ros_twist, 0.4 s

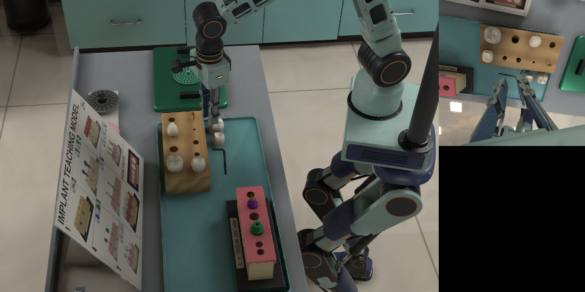R 445 214 181, 1 1 -100, 66 -75 0, 22. Camera 155 1427 1318, 15 -69 -71, -98 -21 0

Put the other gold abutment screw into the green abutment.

twist: {linear: {x: 0.113, y: -0.151, z: -0.075}, angular: {x: -0.03, y: 0.01, z: 1.85}}
gripper: {position: 0.022}
